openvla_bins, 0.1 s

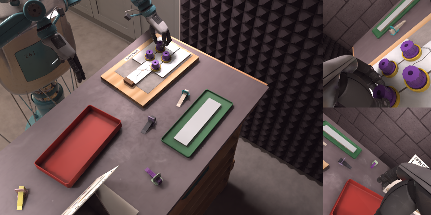R -309 -133 1236, 3 62 79, 69 56 -47, 96, tips 15 -12 123, 21 106 124, 4 106 125. L -8 -282 1571, 3 61 79, -82 -43 37, 21, tips 15 -29 124, 25 -64 125, 6 -65 125. Base. Camera 1130, -3 -62 -79

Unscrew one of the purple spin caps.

128 128 128 128 128 128 255 128 128 128 128 128 128 128 128 128 128 128 128 127 103 96 15 128 128 128 128 128 128 128 128 128 128 128 128
